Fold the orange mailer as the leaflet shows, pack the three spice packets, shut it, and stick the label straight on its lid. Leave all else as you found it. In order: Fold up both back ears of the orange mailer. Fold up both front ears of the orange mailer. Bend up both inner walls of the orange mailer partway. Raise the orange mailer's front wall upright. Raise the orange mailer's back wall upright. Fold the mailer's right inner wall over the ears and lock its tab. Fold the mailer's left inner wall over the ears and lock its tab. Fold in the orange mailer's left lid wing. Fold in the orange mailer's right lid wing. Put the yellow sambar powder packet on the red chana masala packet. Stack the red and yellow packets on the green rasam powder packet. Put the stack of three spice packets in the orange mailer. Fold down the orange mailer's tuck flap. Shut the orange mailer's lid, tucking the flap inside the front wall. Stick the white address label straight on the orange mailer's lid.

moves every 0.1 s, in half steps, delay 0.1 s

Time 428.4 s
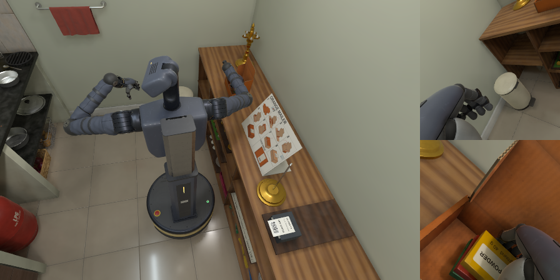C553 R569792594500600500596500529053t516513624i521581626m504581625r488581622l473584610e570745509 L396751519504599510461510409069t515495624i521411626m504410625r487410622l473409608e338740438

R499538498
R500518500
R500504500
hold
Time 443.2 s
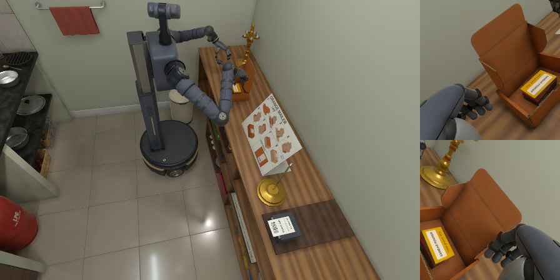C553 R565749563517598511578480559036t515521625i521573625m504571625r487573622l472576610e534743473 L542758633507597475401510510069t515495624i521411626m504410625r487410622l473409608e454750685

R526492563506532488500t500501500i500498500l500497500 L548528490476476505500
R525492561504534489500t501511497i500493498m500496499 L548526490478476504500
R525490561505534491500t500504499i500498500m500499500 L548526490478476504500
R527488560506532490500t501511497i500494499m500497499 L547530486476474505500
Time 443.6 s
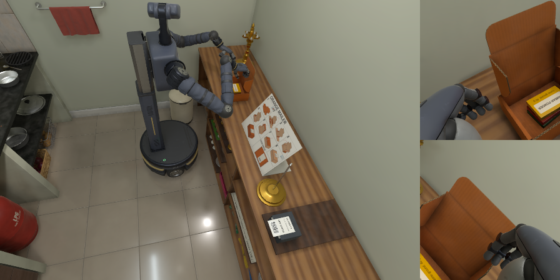C553 R571747576526596509589472537025t516528623i521567624m504569625r487570622l472572609e540745493 L553763630509591460401506491069t515495624i521411626m504410625r487410622l473409608e459756679

R528480558506530488500t499495502i500503501m500501501 L544536481478476506500
R527452542506522484500 L536552465484484503500
R527424529507514481500t499493502e520458546 L525564450492490502500
R536420516505506482500e518454524 L512552461
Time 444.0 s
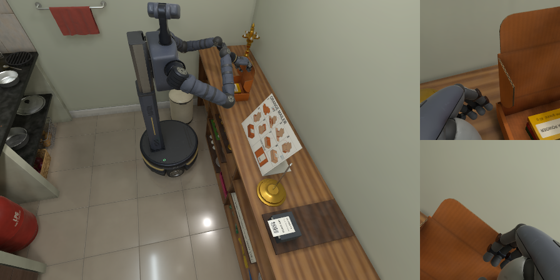C553 R578739587537593507591462518027t515526625i521569625m504569625r488570622l472572609e544740508 L562773624512585449403500476069t515495624i521411626m504410625r487410622l473409608e463764670

R545438511503502483500e514464511 L504530480
R544492508 L502522495
R533542509500498496500 L499522498
R520556504 L500520500
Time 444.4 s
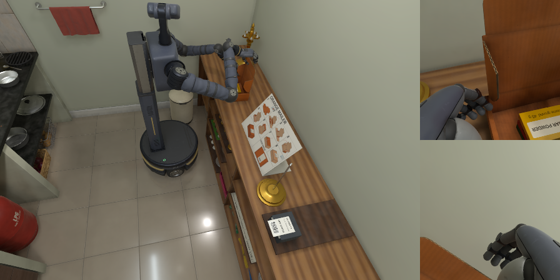C553 R587731590545589508587454516029t515525625i521569625m504569625r488570622l472572609e545738509 L563780620513585449403500475070t516496624i521411626m504410625r487410622l473409608e463766668

R506546499502500499500 L499524498
R502526499 L498524496t496499500
hold
Lt493499500
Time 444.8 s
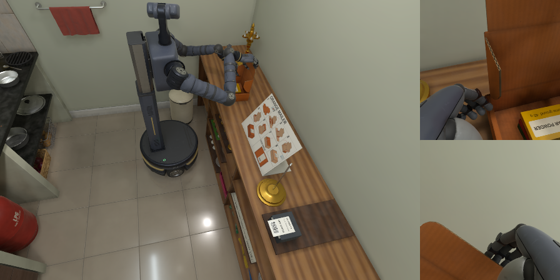C553 R588739590546588509587453516029t515525625i521569625m504569625r488570622l472572609e544741508 L563780620513585448403499475071t519496624i521411626m504410625r487410622l473409608e463766668

R502502499
Rt500506500i500496500m500495500r500496500l500496500 Lt492498500
Ri500495500r500495500l500495500 Lt491498500
Rt500506500i500495500m500494500r500495500l500495500 Lt490498500
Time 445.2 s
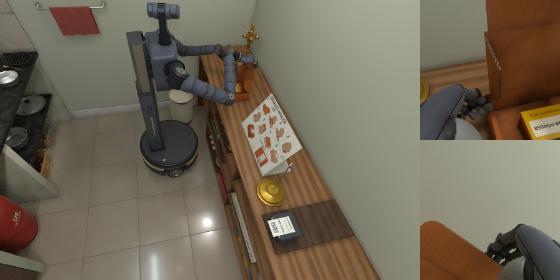C553 R588739590546588509587453516022t515528625i521566625m504566626r487567622l472569609e543742507 L563780620513585448403499475071t519497624i520411626m504410625r487410622l473409608e463766668

Rt500505500i500495500m500494500r500495500l500495500 Lt489498500i501499499
Rt500505500i500495500m500495500r500495500l500495500
Rt500505500i500495500m500494500r500495500l500494500 Lt489498500i501499500
Rt500505500i500495500m499494500r500495500l500494500 Lt488497500
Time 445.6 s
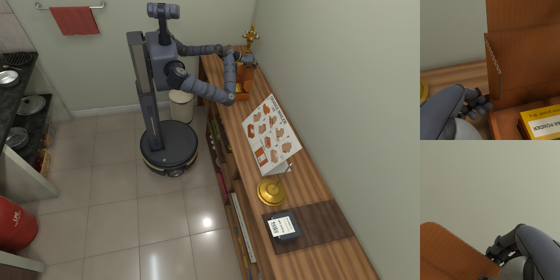C553 R588739590546588509587453516010t515534625i521561625m505559626r487561622l472563609e544742507 L563780620512584448403499475071t518496624i521410625m504410625r487410622l473409608e463766668

Rt500505500i500495500m499494500r500495500l500494500 Li500500501
Rt500505500i500495500m500494500r500495500
Rt500501500i500494500m500495500r500495500l501500499 Lt488497499
Rt500500499i500494500m500498499r500495500 Lt487498499
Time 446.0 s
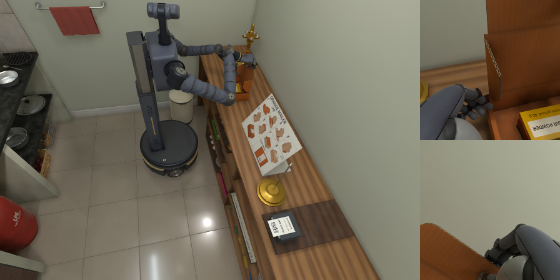C553 R588739590546588509587453516002t515536626i521555626m504553626r487555622l472560610e544741507 L563780620512584448403498475070t517496625i521410626m504410625r487410622l473409608e463766668

Rt501512496i500497498m500497498r500493500l500498499
Rt503526490i499491495m501495497r500497499l500499500
Rt505538482i499485492m501492496r501495498 Lt487497499
R503502501501500497500t505539480i499484492m501490495r501493497l501498500
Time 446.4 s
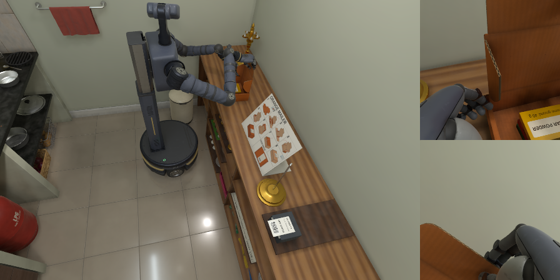C553 R588739590546588509587453516000t515539625i522552625m504552626r487554623l472560609e544742507 L563780620512584448403498475071t517496625i521410626m504410625r487410622l473409608e463766668

R498504501504502480500t505537481r501492497 Lt486497499
R494506501507502463500m501489494r501492496
R493508499507502459500t506536481r502491496l501496499e489520477
R493510499509502463500e489518477 Lt486497498
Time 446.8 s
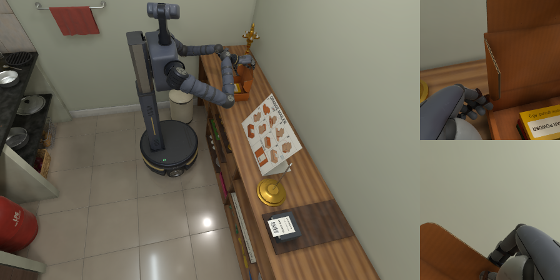C553 R587739590563577511575436514000t514539625i517553624m505552626r486553623l472560610e542745504 L563780620512584448403498475070t516496625i521410626m504410625r487410622l473409608e463766668

R493516499509502467500
R493520499507502468500
R491528500506502471500 Lt486497499
R493536499507502472500 Lt486498499
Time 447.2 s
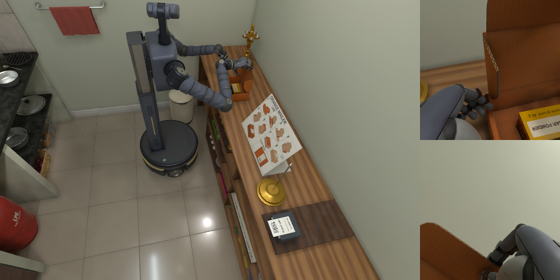C553 R584741589581557515556418510000t514540624i517553624m506553626r487554623l472559609e539749500 L563780619512584448403499475070t515495624i521410626m504410625r487410622l473409608e463766668

R495544498505502473500
R500550500506502475500
R503550501506500475500e486522494
R504550500506500475500e488520497 Lt486499499
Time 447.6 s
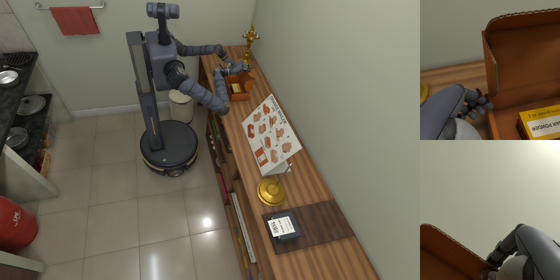C553 R583748589591538517537407507000t514540624i517552624m506552625r487552622l473556609e536755498 L563780619512584448403499475070t515495624i521410626m504410625r487410622l473409608e463766668

R507548501506502475500e488520503
R508546503506502475500
R510540502506500480500 Lt485499499
R510536502504500485500
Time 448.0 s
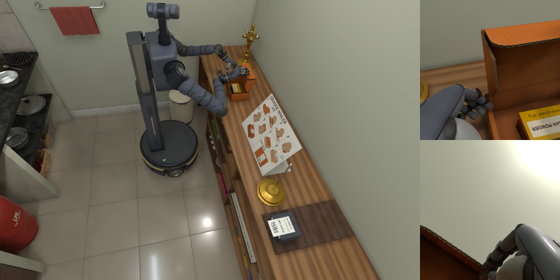C553 R583752589596520517520402503000t515540624i517552624m506553625r487552622l473556609e533758499 L563780619513584448403499475070t515495625i521410626m504410625r487410622l473409608e463766668

R508530503 Lt485499498
R508524503499500503500
hold
Rt504535482m499487494r502492496
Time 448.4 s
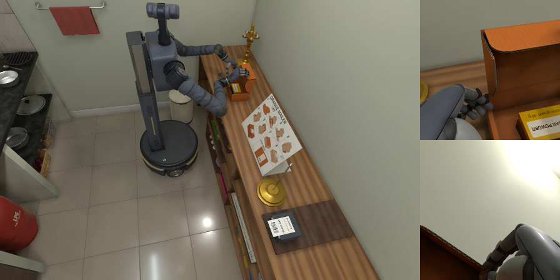C553 R584753589597514517514401503000t515540624i517552624m506553625r487552622l473556609e533759500 L563780619513584448403499474070t515495624i521410626m504410625r487410622l473409608e463766668

R505516502499500512500t503527487i502487494m499490495r501494497 Lt486500498
R496496500497500530500t501510497i501496499m500497499r500498499
R487474495493500550500t501499500i500501500m501501500r500501500l500501500
R487464495491500551500t501498500i500502500m501502500r500502500l500502500e514478491
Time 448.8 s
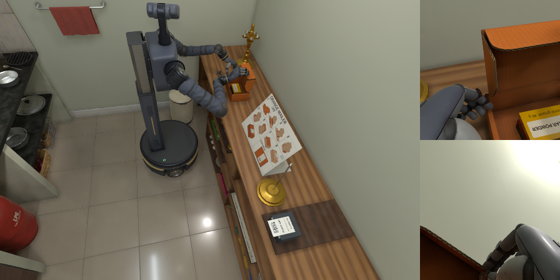C553 R581750588592536516535407506001t515538625i517553624m505554626r487553622l473556609e533758498 L563780619512584448403498474071t515496624i521410626m504410625r487410622l473409608e463766668

R493464499492500544500t500497499i499504500m501504500r500503500l500504500 Lt486499499
R501468502493500537500t500497499i499505500m501504500r500505500l500505500
R506476504493500532500t500488500i500513501m500508500r501510499l500509501
R508484503496500529500t500482500i500520501m500520501r501520500l499515501 Lt486499499
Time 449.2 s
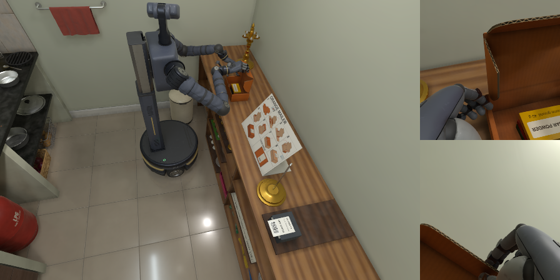C553 R580745588581557514556418510010t515534624i517558624m506559626r487558622l473562609e537753500 L563780619512584448403498475071t515496624i521410626m504410625r487410622l473409608e463766668

R508492503495500527500t500476500i501522502m499522500r501523500l499524501
R505496502495498527500t500474500i502526502m499522500r500526500l498527498 Lt487499499
R505498502495500527500t500479500i503522500m499514500r500519500l500520497e511482510
R508500503494500525500m499514499r500515499 Lt487499499
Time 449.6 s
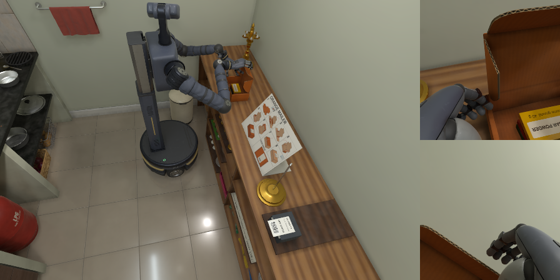C553 R580744588568572512571431513067t515505625i519588626m505586626r488587622l472592608e539751502 L563780619512584448403498475071t515496624i521410626m504410625r487410622l473409608e463766668

R510502502494500525500l501504498
R508506503497500526500i501502500
R508508503497500526500r500501500 Lt488499499
R510508502494500525500l500499501
